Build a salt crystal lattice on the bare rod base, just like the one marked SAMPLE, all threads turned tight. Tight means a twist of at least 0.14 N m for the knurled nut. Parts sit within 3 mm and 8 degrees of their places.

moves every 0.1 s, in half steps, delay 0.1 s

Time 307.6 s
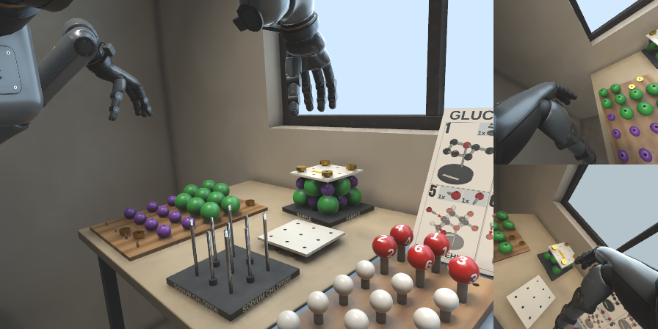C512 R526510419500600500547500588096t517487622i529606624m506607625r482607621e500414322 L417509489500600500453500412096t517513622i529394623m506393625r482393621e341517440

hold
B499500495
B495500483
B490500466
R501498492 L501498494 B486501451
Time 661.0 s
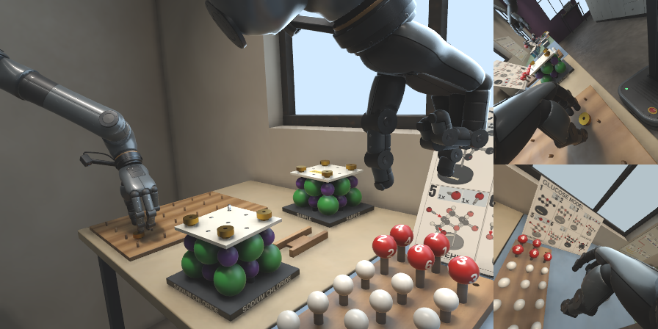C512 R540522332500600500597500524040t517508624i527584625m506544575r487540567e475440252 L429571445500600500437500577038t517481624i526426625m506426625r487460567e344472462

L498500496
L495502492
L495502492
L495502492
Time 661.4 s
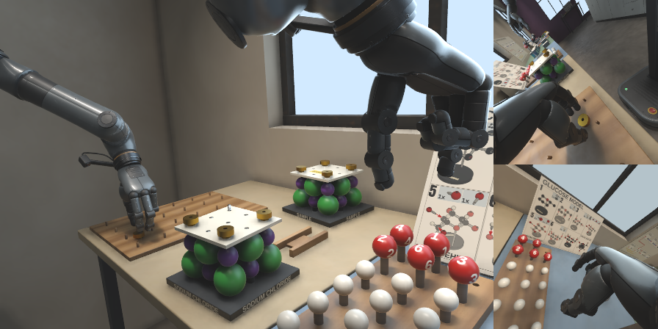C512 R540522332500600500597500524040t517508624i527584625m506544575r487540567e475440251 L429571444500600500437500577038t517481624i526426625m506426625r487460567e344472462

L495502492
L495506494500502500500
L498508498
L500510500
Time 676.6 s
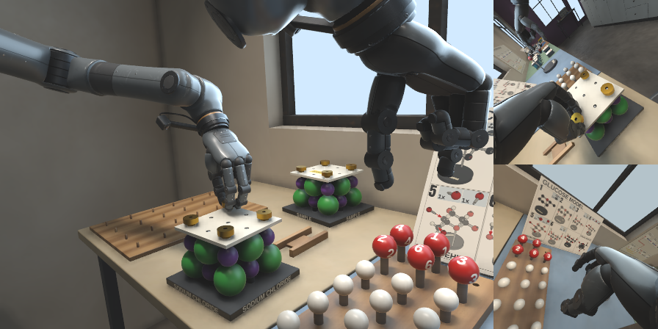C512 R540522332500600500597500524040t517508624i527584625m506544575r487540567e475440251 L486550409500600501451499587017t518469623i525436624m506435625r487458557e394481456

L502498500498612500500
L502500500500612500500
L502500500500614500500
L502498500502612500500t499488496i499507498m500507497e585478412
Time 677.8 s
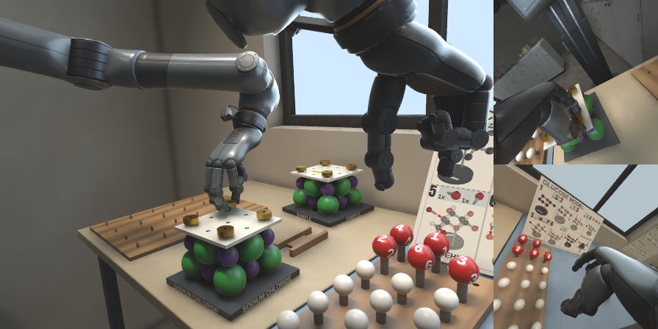C512 R540522332500600500597500524040t517508624i527584625m506544575r487540567e475440251 L486549409500600501549499587024t518473623i525432625m506431625r486457556e417481438

L496500500498386500500t499501500r500501505e404504575
L496500500498388500500t499501500r500503506
L496500498498398500500r500502507
L498502498500408498500t499501500r500501505
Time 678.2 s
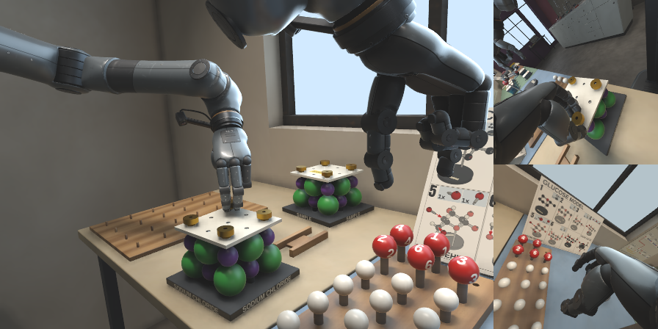C512 R540522332500600500597500524040t517508624i527584625m506544575r487540567e475440251 L486549410499600501468498595027t517474623i526431625m506430625r487459561e398481453

L498502496500412498500t500496501i500505500m500506500r500500504e439518519
L497502494498414498500i500501500e442558501
L498500496498412498500t500495500m500506500
L500500498500420498500i500502499m500502499
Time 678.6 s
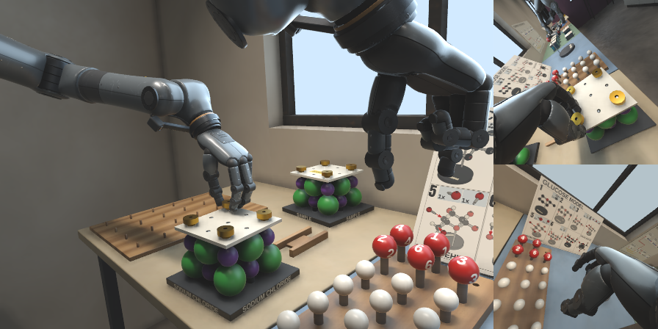C512 R540522332500600500597500524040t517508624i527584625m506544575r487540567e475440251 L486549409499600500416499555022t517472624i525433625m506434625r487460566e386486457

L500500498502436498500t501491497i499506499m500505497r500500499
L500500498502480498500t502485495i499509498m500509496r500500497
L500500500502526500500t502483495i499509498m500510496
L500502502500560500500t502485495r500500497
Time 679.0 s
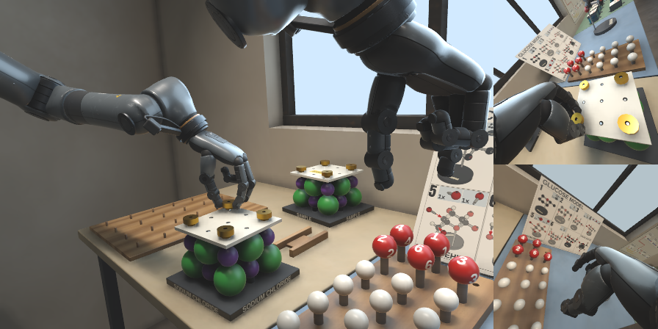C512 R540522332500600500597500524040t517508624i527584625m506544575r487540567e475440251 L486549409500600499401500517018t517470623i525435624m506435625r487460565e381495455

L500500502500578500500t501488497i500506499m500508497r500500497
L500500504500584500500t501485496i499507499m500509497r500500497
L500500504500586500500t501484495i499508498m500510496r500500497
L500500502500586500500i499509497r500500497
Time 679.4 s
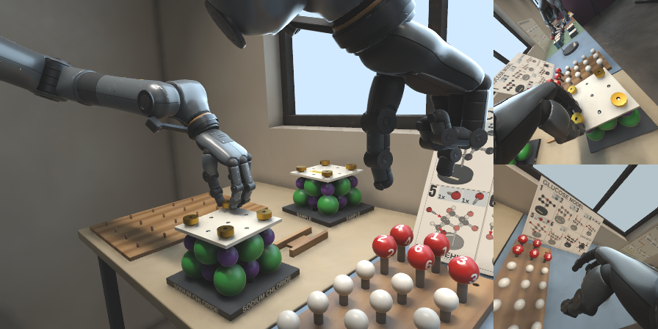C512 R540522332500600500597500524040t517508624i527584625m506544575r487540567e475440251 L486550409500600500423500563018t518470623i525435625m506435625r487460561e387483458

L500500502500594500500
L500500502500604500500r500499498
L502498500500612500500
L502498500500614500500
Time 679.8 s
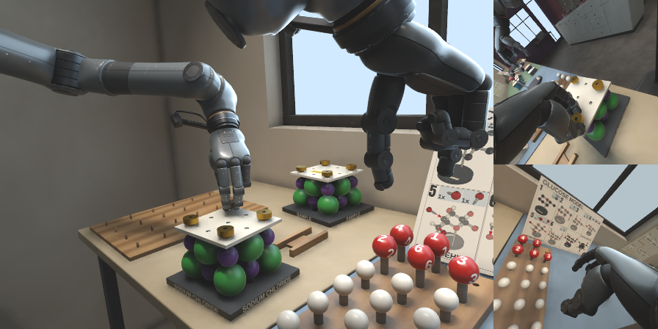C512 R540522332500600500597500524040t517508624i527584625m506544575r487540567e475440251 L486550409500600500481500598017t518469623i525435624m506435625r487460558e400483452

L500500500502614502500r500499499e597482417
L500498500502614502500t500485495i499508498e589470412
L500498500502600502500t500493498i500504499m500505498
L500498500502576500500t501500500i500499500m500499500r500501501
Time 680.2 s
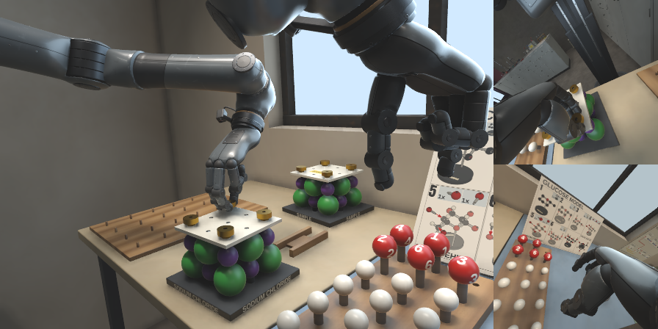C512 R540522332500600500597500524040t517508624i527584625m506544575r487540567e475440251 L486550409501600500560500580017t518470623i525436624m506435625r487458557e420480435

L498498500502534500500t500501500i500499500
L498498500502484502500t500501500i500498500m500498500
L498500502500440502500t499501500i500498500m500498500e468502543
L498500502500408500500t500502500i500497500m500497500
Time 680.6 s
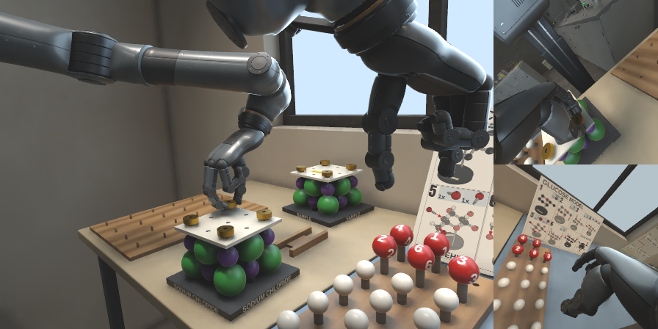C512 R540522332500600500597500524040t517508624i527584625m506544575r487540567e475440251 L486549409500600501578500562022t518472624i525434625m506434625r487459558e424479429

L496500502500392500500t500503500
L496500500498388500500t500502500e411510584
L496500500498388500500t500502500r500500503
L498500500498388500500t499501500r500501505
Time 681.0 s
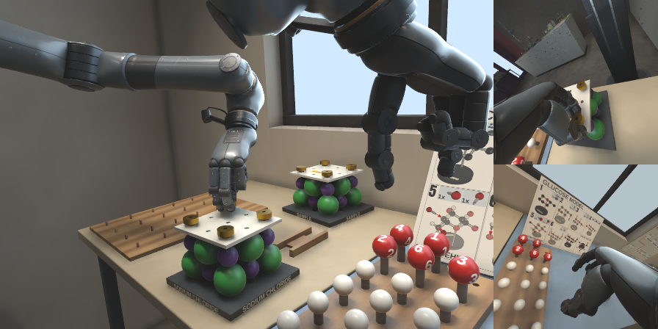C512 R540522332500600500597500524040t517508624i527584625m506544575r487540567e475440251 L486549409500600501516499599027t518474624i526431625m506431625r487459558e410481446

L498502498500394500500r500501506e418486553
L498500498500406498500r500500504
L498500496498414498500t500498500i500502500m500503500r500500504e442496527
L495502494498418498500t500495500i500505500m500506500e445542509
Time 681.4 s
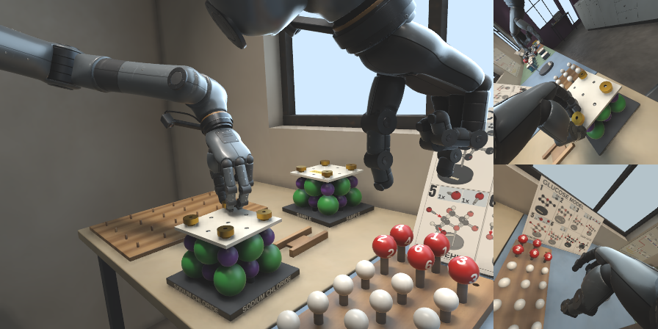C512 R540522332500600500597500524040t517508624i527584625m506544575r487540567e475440251 L486549410499600501442498582028t517475624i526430625m506431625r487460564e393478457

L497502494500416498500r500500502
L498502496500418498500t500496500i500499500m500504500
L500500498500430498500t500498499i500502499m500502498
L500500500500448498500t501491497i500505498m500505497r500499498
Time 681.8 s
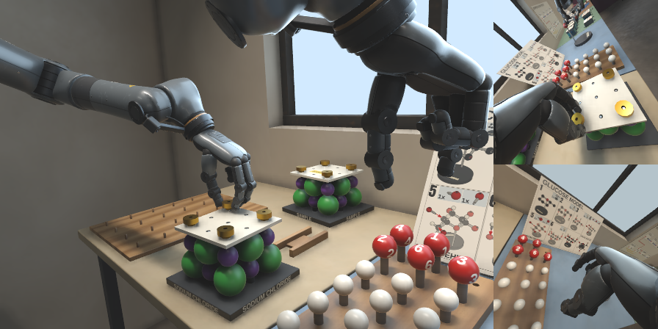C512 R540522332500600500597500524040t517508624i527584625m506544575r487540567e475440251 L486549409499600500406499534021t516472624i525433625m506435626r487460567e384488457

L500500500502472500500t502484495i499509498m500509496r500500497
hold
Lt502489497i500505499m500506498r500500497
Lr500500497
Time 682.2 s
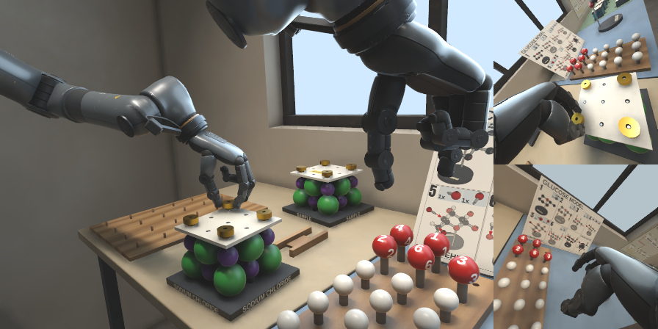C512 R540522332500600500597500524040t517508624i527584625m506544575r487540567e475440251 L486549409499600500400500510018t516470623i525435624m506436624r487460564e382494455

L500500500500508498500r500500497
L500500500500530500500r500500497
L500500500500552502500
L500502500500570500500t501488497i500506498r500499497
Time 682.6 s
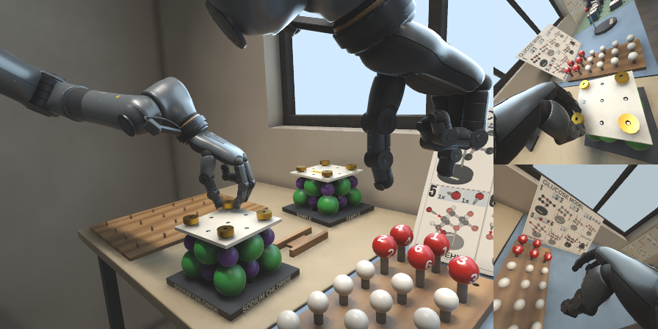C512 R540522332500600500597500524040t517508624i527584625m506544575r487540567e475440252 L486549409500600500402500519018t517470623i525434624m506436624r487460560e382492456

L498500500500578500500t501486496i499507498m500506498
L498500502500582500500t501485496i499508498
L500500502500584500500t502484495m500507497r500499499
L500500500500588500500i499509498
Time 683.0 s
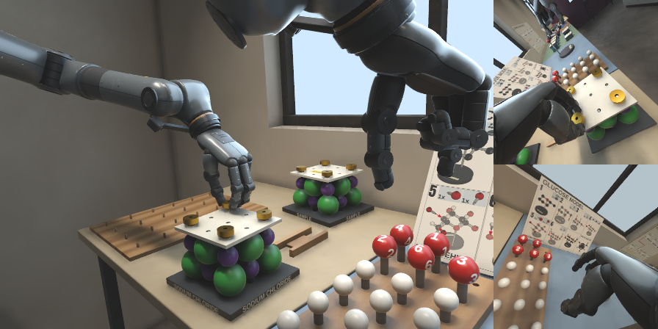C512 R540522332500600500597500524040t517508624i527584625m506544575r487540567e475440252 L486550409500600501427499568018t517470623i525434624m506436624r487459558e389480458

L500500500500598502500t501485495r500499499
L500500498498608502500
L500500498498612502500
L500500498500612500500
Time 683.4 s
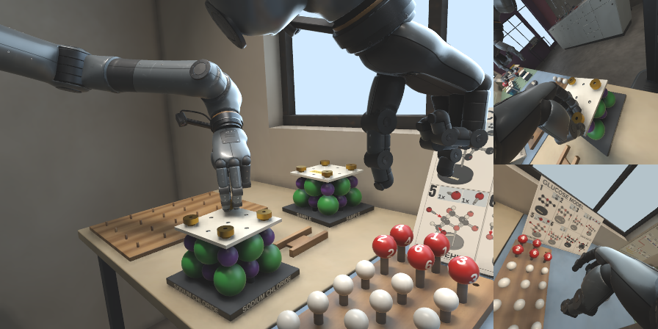C512 R540522332500600500597500524040t517508624i527584625m506544575r487540567e475440251 L486550409500600500490500599017t517469623i525434624m506437624r486458557e403481450

L500500498502612500500
L498500498502610500500t501488497i499507498m500505498e579482413
L498500498502590500500t500496499i500502499m500502499
L498498500502560500500t500500499i500499500m500499500
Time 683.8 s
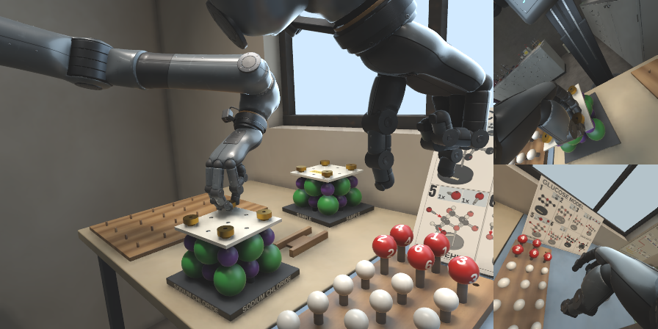C512 R540522332500600500597500524040t517508624i527584625m506544575r487540567e475440252 L486550409500600499566500575018t517470623i525435624m506437624r486458556e421480433

L498500500502512500500t500501500i500498500m500498500
L498500500504466500500t500501500i500497500m500497500
L498500502502426500500t500501500i500497500m500497500e461508558
L498502502500400500500i500499500
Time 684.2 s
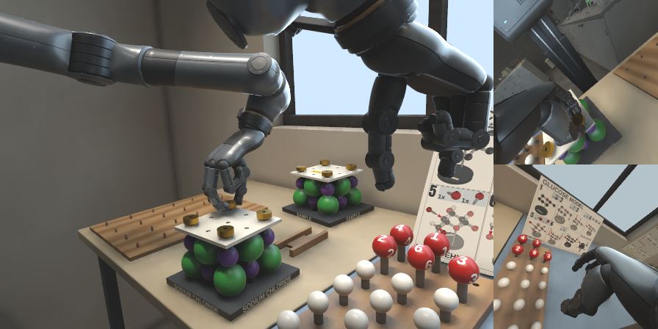C512 R540522332500600500597500524040t517508624i527584625m506544575r487540567e475440251 L486549409500600500576500566023t517473623i525433624m506435624r486458556e424480430

L496502504500388500500e416510590
L496500502500386500500
L498498500500384500500t500501500m500498500r500501503
L498500500500386498500i500499500r500502506e409490564
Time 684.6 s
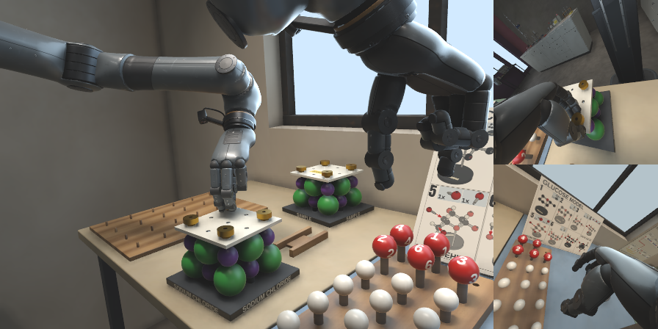C512 R540522332500600500597500524040t517508624i527584625m506544575r487540567e475440252 L486550409499600501508499600024t517474623i525432624m506433624r486458556e408481447

L498500500498398498500t500502500r500502507
L498500498498408498500r500501506
L498502496498412498500t500496501i500503501m500504501r500500505e441526517
L497500494498414498500t500496501e442562501
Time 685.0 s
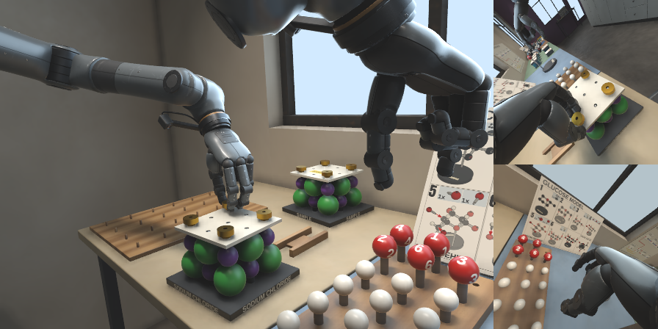C512 R540522332500600500597500524040t517508624i527584625m506544575r487540567e475440251 L486550409498600501437498578027t517475623i526431624m506431624r487460564e392479457

L497500494500414498500i500504500m500504500
L500498496500424498500i500502499m500501499
L500498498500438496500t500494498i500504499m500504498r500500499
L500498500500478496500t501487496i499507498m500507497r500500497
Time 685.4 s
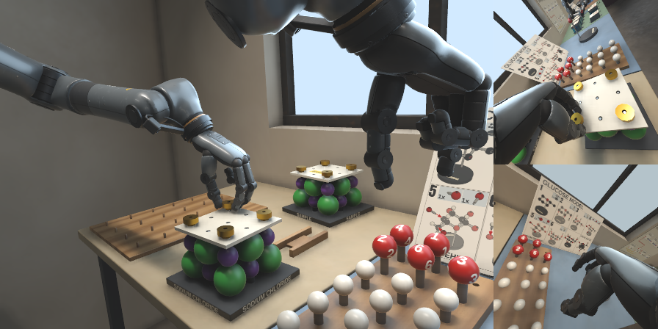C512 R540522332500600500597500524040t517508624i527584625m506544575r487540567e475440251 L486550409498600500404498528021t517472624i525434625m506434625r487460567e383491456

L500500500502526498500t502482494i499509498m500508497
L500500500502560500500t503485495i499508498m500507498r500500497
L500500500500578500500t502488496i499507498m500505498r500500497
L500500502500584500500t502486496i499509498m500506498r500500497
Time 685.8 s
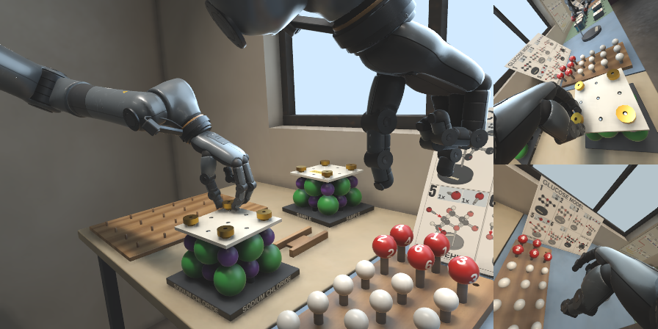C512 R540522332500600500597500524040t517508624i527584625m506544575r487540567e475440252 L486550409499600500407499536018t517470623i525435625m506436624r487460564e384489457

L500498502500584500500t501484495i499510497m500507497r500500497
L500498502500586500500m500507498r500500497
L502498502498594500500
L502498500498604500500r500499498
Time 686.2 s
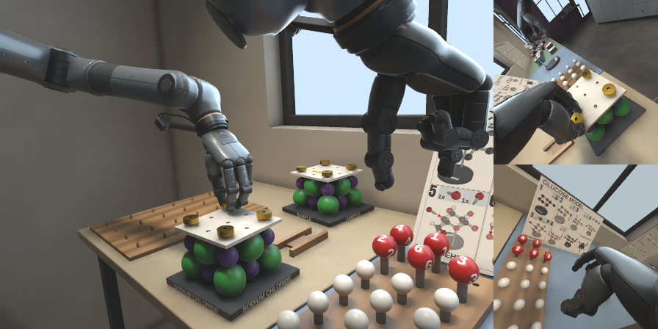C512 R540522332500600500597500524040t517508624i527584625m506544575r487540567e475440251 L486550409500600501446499584017t518470623i525435624m506437624r487459560e393480456

L502498500500610500500
L502498498502614502500
L502498498502614502500r500499499e597484415
L502498498502612502500e588474410
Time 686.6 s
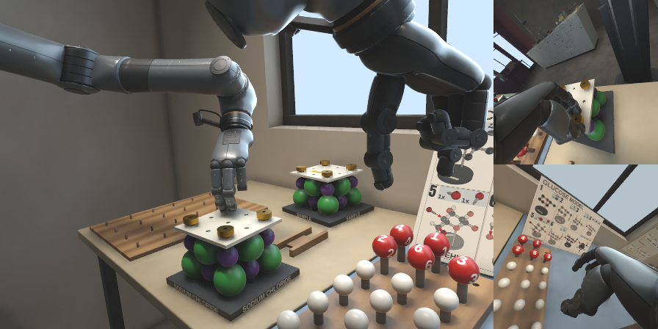C512 R540522332500600500597500524040t517508624i527584625m506544575r487540567e475440252 L486550409501600500523500597017t518470623i525435624m506437624r487459558e411482444

L500496498502598500500t500492498i500504499m500503499
L500496500502576500500t500501500i500499500m500499500r500501501
L500498500502532502500
L500498500502484502500t500501500i500499500m500498500
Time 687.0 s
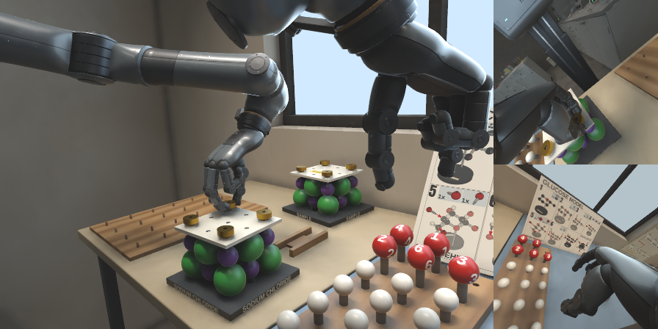C512 R540522332500600500597500524040t517508624i527584625m506544575r487540567e475440252 L486550409501600499581500559019t518471623i525434625m506436624r487458557e424479429

L498500500502440500500t500502500i500499500m500498500e470502547
L496500502502408500500t500502500i500498500m500497500
L496500502500392500500t500502500
L496500502498388500500i500499500e413506586
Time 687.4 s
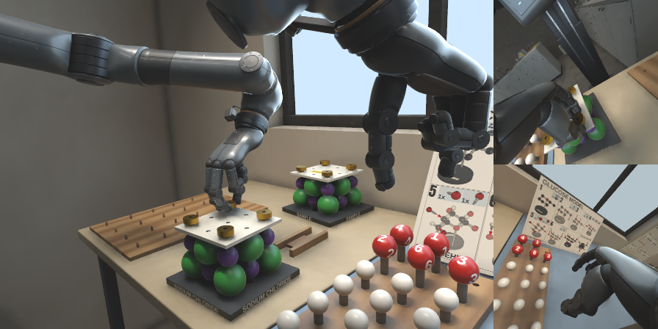C512 R540522332500600500597500524040t517508624i527584625m506544575r487540567e475440251 L487550409500600501554499584024t518473623i525432625m506434624r487459558e419479437

L496498500498386500500m500498500r500500503
L496500498498386500500t499501500r500501505
L498502498498396500500r500501506
L498502500498406498500t499501500r500501505e441480537
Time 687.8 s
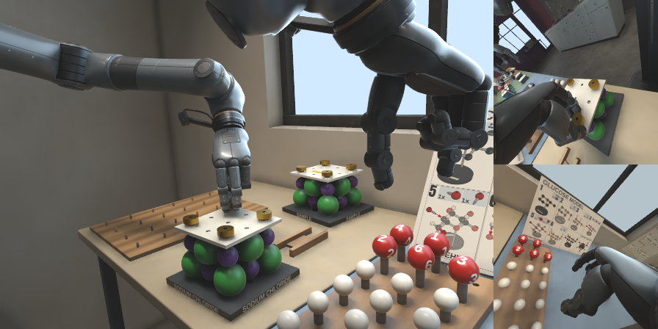C512 R540522332500600500597500524040t517508624i527584625m506544575r487540567e475440251 L486550409499600501474498597027t518474623i526431625m506431624r487459561e400480453

L498500498500414498500t500498500i500503500m500502500r500500504e448490527
L497500494500418498500t500496500i499505500m500505500e445532513
L497500494498418498500i499505500e450564498
L498500496500420498500t500496500i500505500m500505500e456584484
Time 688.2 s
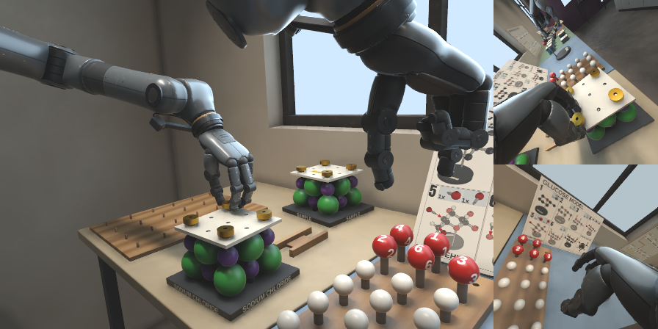C512 R540522332500600500597500524040t517508624i527584625m506544575r487540567e475440251 L486550409499600501421499561023t517473623i525433625m506433624r487460566e389480458

L500500498500430498500t500497499i500502499m500501499e470584475
L500500500500446498500t501491497i500505498m500505497r500500497
L500500500502470498500t502484495i499507497m500508496
Lm500509497r500500497
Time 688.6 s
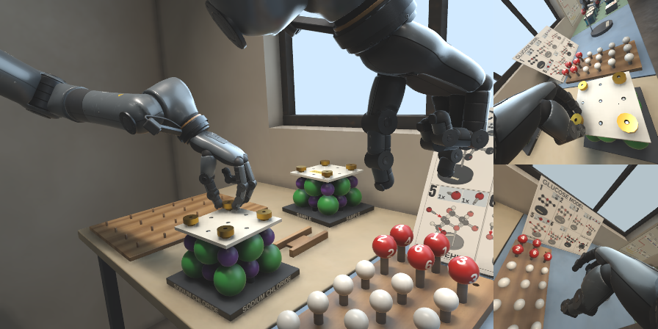C512 R540522332500600500597500524040t517508624i527584625m506544575r487540567e475440251 L486550408500600499401500514019t517471623i525436624m506434624r487460566e382495455

L500498502500498500500r500500497
Lt501491498i500504499m500506498r500500497
Lr500500497
L500500502502506500500t501488497i500506499m500507498r500500497
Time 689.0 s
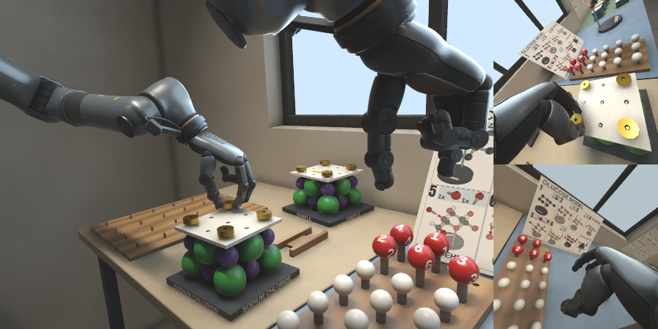C512 R540522332500600500597500524040t517508624i527584625m506544575r487540567e475440251 L486550408500600499400500510018t517470623i525437624m506435624r487460562e382496454

L500500502502528500500t501490498i500505499m500506498
L500500502500552500500t501489497m500507498r500499497
L498502502500570500500t500487496i500506498m500507497
L498502504500580500500t500485495i499507498m500508497
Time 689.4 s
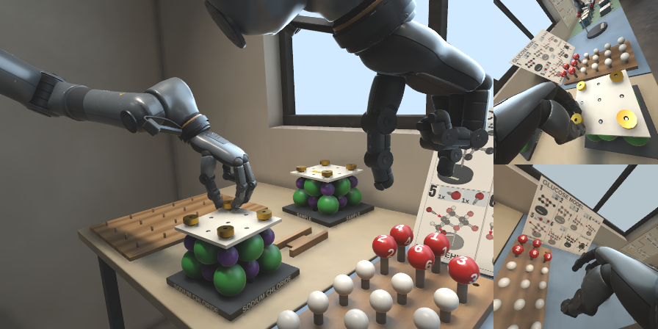C512 R540522332500600500597500524040t517508624i527584625m506544575r487540567e475440251 L486550408500600500404500529018t518470623i525437624m506435624r487459559e383492456

L501500506500586500500r500499499
L502500504500586500500
L502500504498588500500i499508498r500499499
L504500504498598500500
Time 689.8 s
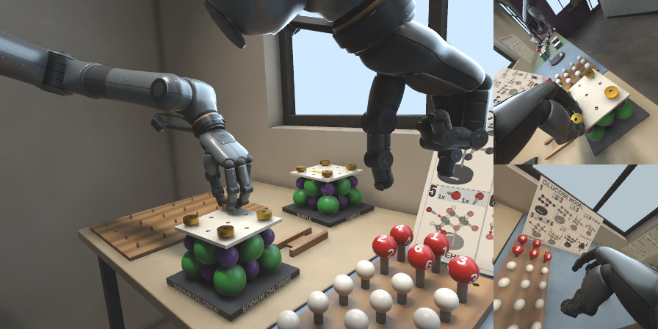C512 R540522332500600500597500524040t517508624i527584625m506544575r487540567e475440251 L486550409500600501439499579017t518469623i525436624m506435624r487458557e391481457

L504500502500608500500
L504500502500612500500
L504500500500614500500
L504500500500614502500e594484409
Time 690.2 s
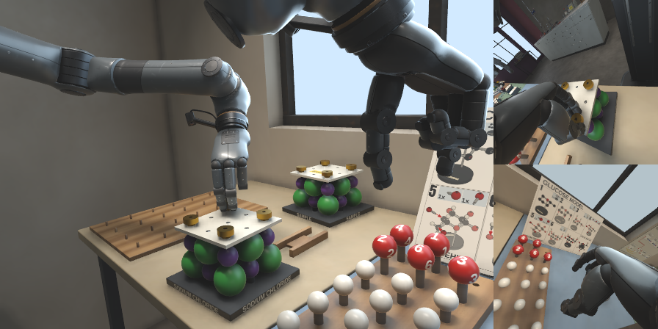C512 R540522332500600500597500524040t517508624i527584625m506544575r487540567e475440251 L486550409500600501510499599017t518469623i525436625m506435624r486458556e407483447

L504500500500610502500t499490497i500506498m500506498
L504498498502590500500t500496499i500502499m500502499
L502498498502560500500t500501500i500499500m500499500
L502500498500512500500t500501500i500499500m500499500
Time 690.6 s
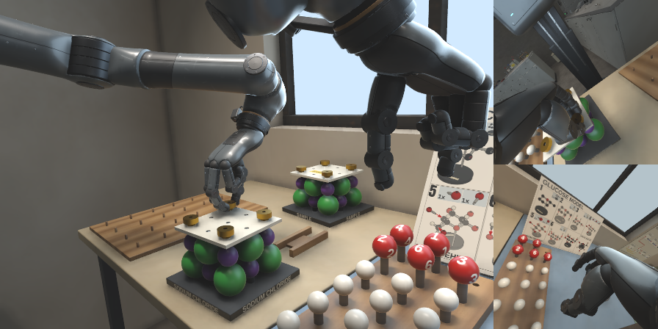C512 R540522332500600500597500524040t517508624i527584625m506544575r487540567e475440252 L486550409500600500576500565018t518470623i525436625m506435624r486458556e423480430

L500500498500466500500t499502500i500499500m500498500e486498523
L498500500500426500500t499502500i500498500m500498500
L498500500500402500500t500502500i500498500m500498500
L498500500500390500500e419514585
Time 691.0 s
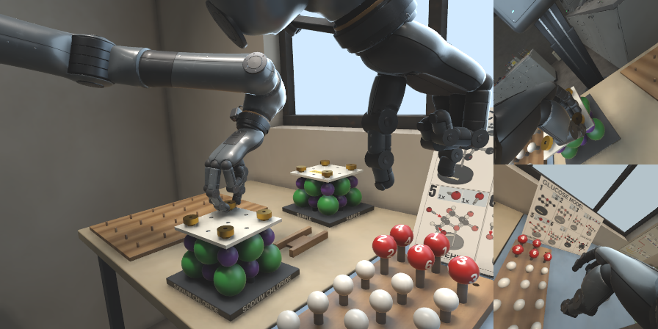C512 R540522332500600500597500524040t517508624i527584625m506544575r487540567e475440251 L486550409500600501564499577023t518472623i525433625m506432625r486458556e421480434

L498500500498388500500
L496500500498388500500i500498500r500501502
L496500500498388500500t499501500i500499500r500501505e409496562
L498502498498396498500r500501505
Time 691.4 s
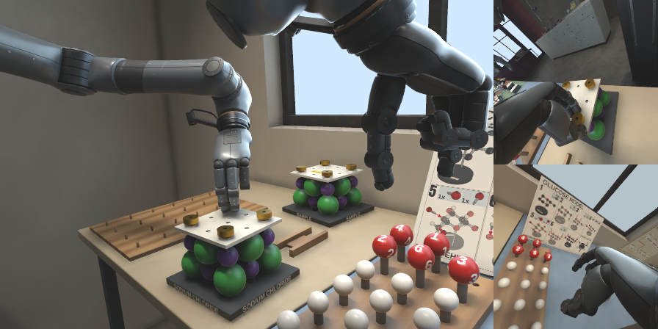C512 R540522332500600500597500524040t517508624i527584625m506544575r487540567e475440251 L486550409499600501487499599025t519473623i526431625m506431625r487458557e403483450

L498502498500408498500t499502501r500501505
L498502496500414500500t499497501i499506500m500505500r500501506e441526515
L497500494498414498500e444562499
L498500496500414498500t499495500i499506500m500505500
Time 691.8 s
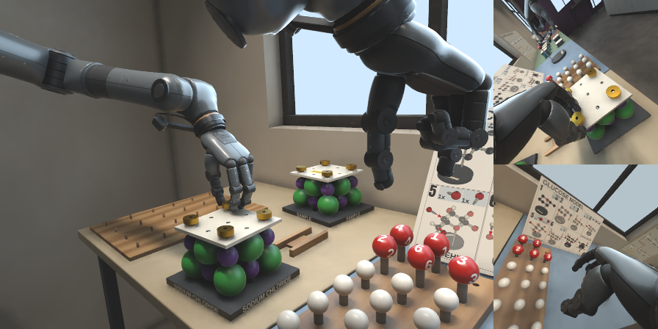C512 R540522332500600500597500524040t517508624i527584625m506544575r487540567e475440251 L486550409498600501425498566026t517474624i525432625m506432625r487460563e389483457

L500500500500422498500t500497499i500502499m500501499
L502500500502440498500t502490497i500505498m500504498r500500498
L500500500502484498500t503484495i499508497m500507497r500500497
L500500500500530498500t503482495i499509498m500508497
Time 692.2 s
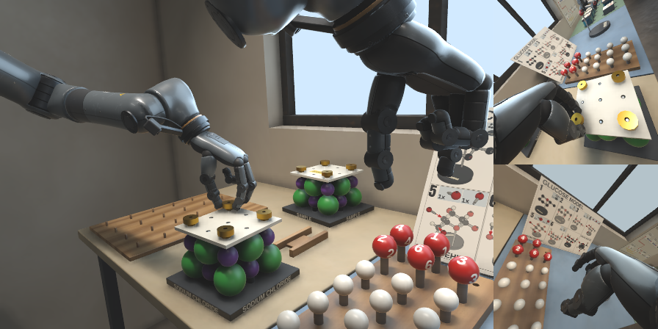C512 R540522332500600500597500524040t517508624i527584625m506544575r487540567e475440251 L486550409499600499401499516020t516472624i525435625m506435624r487460566e382495454

L500500502500562500500m500508497r500500497
L500500502500578500500i499510497r500500497
L500500502500586500500
L502500502500588500500t501483495r500500497
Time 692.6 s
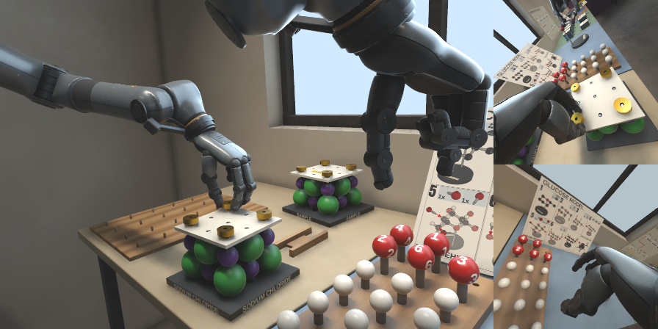C512 R540522332500600500597500524040t517508624i527584625m506544575r487540567e475440251 L486550409499600500414500551018t518470623i525435625m506436624r487460562e385487457

L502500502500590500500
L500498502500598500500
L500498500500608500500r500499498
L502498500500612500500
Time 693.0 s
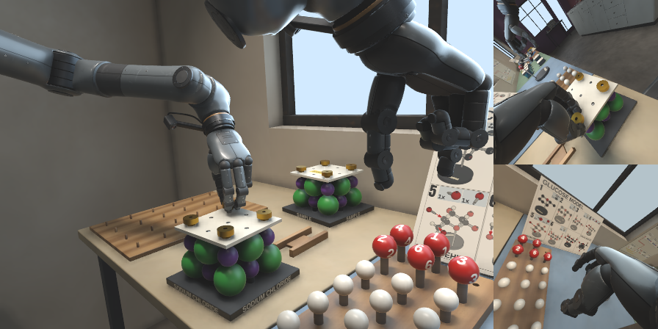C512 R540522332500600500597500524040t517508624i527584625m506544575r487540567e475440251 L486550409500600501466499594018t517470623i525435625m506437624r487460559e397483454

L502498500500614500500
L502498498500614502500r500499499e597478413
L500498500502612502500t501486496i499509498m500506498
L500498500502596502500t500494498i500504499m500502499e565478422
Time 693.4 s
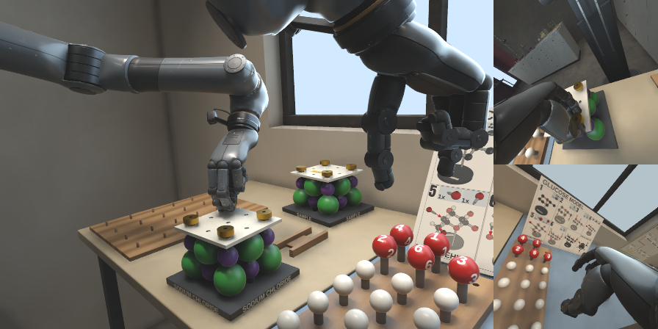C512 R540522332500600500597500524040t517508624i527584625m506544575r487540567e475440251 L486550409501600500545500589018t517470623i525435625m506436624r487458557e416482439

L500498500500570502500t500501500i500499500m500499500r500501501
L500498500500524500500t500501500
L498498500502476500500t500502500i500499500m500498500
L496500502502432500500t500502500i500498500m500498500
